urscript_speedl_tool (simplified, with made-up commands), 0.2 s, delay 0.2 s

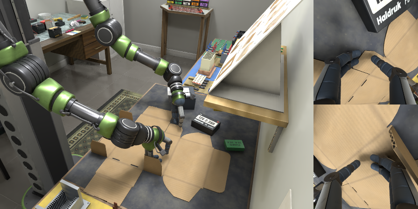R 36 666 624, 31 93 20, -78 37 -50, 23, tips 0 -21 145, 12 19 146, -12 19 146. L 120 667 828, 9 93 -37, 20 -38 -90, 25, tips 0 21 146, 12 -20 146, -12 -23 147. Base. Camera 691, 1 57 82, 100 -3 0

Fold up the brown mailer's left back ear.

right: speedl(in_tool([0.000, 0.000, 0.000, 0.00, 0.00, 0.00]), a=5)
right: rq_move(188)
right: set_thumb([0.000, 0.000, 0.000])
right: set_index([0.000, 0.005, 0.001])
right: set_middle([0.000, 0.000, 0.000])
left: speedl(in_tool([-0.005, 0.022, -0.035, 0.00, 0.00, 0.00]), a=5)
left: rq_move(231)
left: set_thumb([0.000, 0.000, 0.000])
left: set_index([0.000, 0.000, 0.000])
left: set_middle([0.000, 0.009, -0.002])
set_base([0.000, 0.000, 0.00])
